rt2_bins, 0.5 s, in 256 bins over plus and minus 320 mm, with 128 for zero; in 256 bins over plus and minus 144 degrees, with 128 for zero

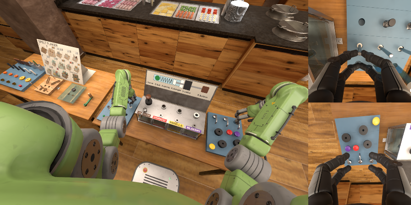R 494 -379 236, 0 0 -100, 4 100 0, 46, tips 18 -31 147, 18 31 146, -18 31 146, -18 -31 146. L 530 336 92, 0 0 -100, 4 100 0, 3, tips 18 9 146, 18 -10 146, -18 -4 146, -18 6 146. Base. Camera 101 20 832, 52 16 -84, 28 -96 0

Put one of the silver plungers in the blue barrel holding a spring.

0 128 128 128 128 128 128 161 128 128 128 128 128 128 128 128 128 128 128 128 139 112 160 128 128 128 255 128 129 129 128 127 130 128 126 130 128 130 130 128 128 128
